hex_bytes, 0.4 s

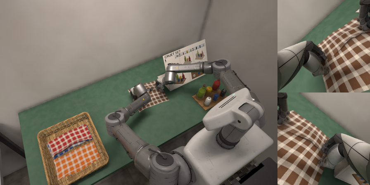R 154 1146 952, 4 100 -8, -42 9 90, 32, tips 15 27 134, 25 77 136, 7 73 135, -12 75 131. L -28 1147 867, 4 100 -9, 42 -10 -90, 30, tips 15 -27 134, 24 -71 134, 7 -75 135, -11 -75 131. Base. Camera 1165, -1 78 63, 100 1 0

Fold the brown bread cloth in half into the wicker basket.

8068027CD800800800B548008008008027E17F980381280280080080080580C7CC800800800B3480080080080C7CE80D800800800800800800800800800
